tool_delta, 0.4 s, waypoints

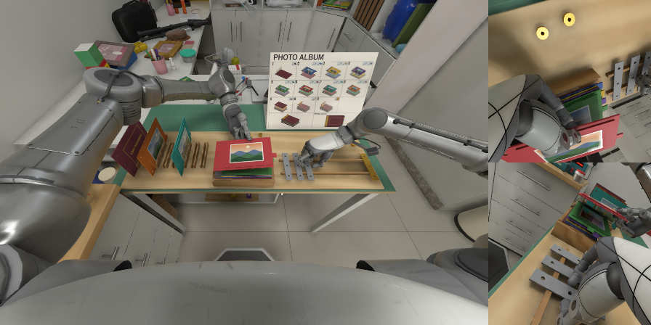R 244 517 341, -13 98 -12, -99 -13 2, 11, tips 17 32 123, 18 71 124, 7 47 80, -11 44 71. L 15 422 393, 37 -2 -93, -3 -100 1, 0, tips 17 -43 134, 18 -58 135, 7 -48 68, -11 -47 60. Base. Head 0 55. Camera 540, 0 82 57, 100 0 0

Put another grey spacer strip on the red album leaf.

R500500499500500500499t501502500i500498500m500500499r500500500 L500497500501501501500t505471486i505527486m500500501r500500500 B500501500 E500500
